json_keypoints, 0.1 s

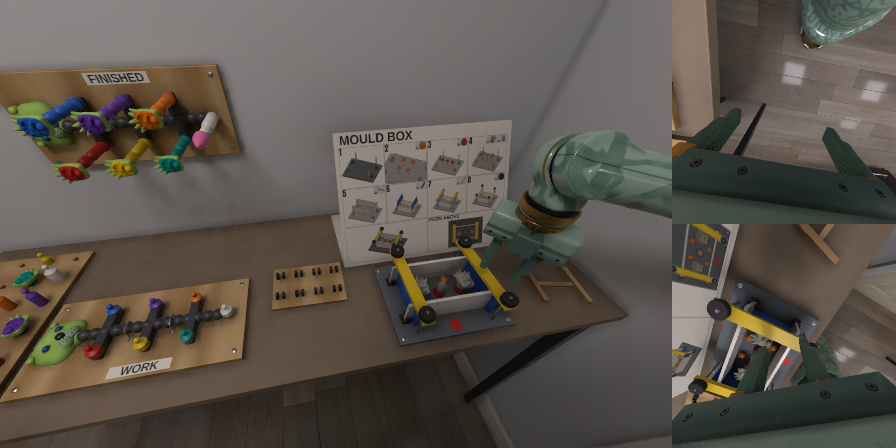R 380 -377 115, 1 1 -100, -81 -58 -1, 41. L 251 436 35, 1 -2 -100, -99 13 -1, 110. Base. Head -14 43. Camera 189 -20 480, 71 -18 -68, -25 -97 0
{"right": {"points": [379.9, -378.5, 234.7, 405.1, -359.6, 115.0, 355.9, -395.0, 114.4]}, "left": {"points": [249.8, 438.0, 154.6, 186.9, 444.9, 33.7, 315.7, 427.4, 35.5]}, "base": [0.0, 0.0, 0.000], "head": [-0.249, 0.750]}

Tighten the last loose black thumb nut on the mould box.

{"right": {"points": [361.7, -378.0, 234.4, 374.5, -349.3, 114.7, 348.7, -404.1, 114.1]}, "left": {"points": [249.9, 438.0, 154.6, 187.0, 445.0, 33.7, 315.8, 427.5, 35.5]}, "base": [-0.1, 0.0, 0.000]}
